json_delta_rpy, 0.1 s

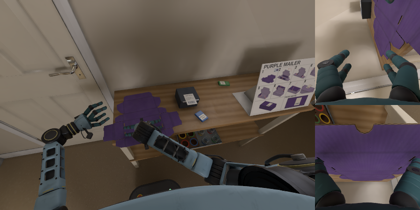R 437 3 819, 53 2 -85, -4 100 0, 112, tips 19 -94 113, 19 94 113, -19 94 113, -19 -94 113. L 523 192 903, 55 -82 -14, 0 17 -99, 81, tips 19 49 131, 19 -48 132, -19 -48 132, -19 48 132. Base. Head -12 53. Camera 125 -14 1424, 59 -12 -80, -20 -98 0

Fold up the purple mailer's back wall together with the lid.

{"right": {"position": {"x": 0.3, "y": 0.0, "z": -4.8}}, "left": {"grip": 0.75}}
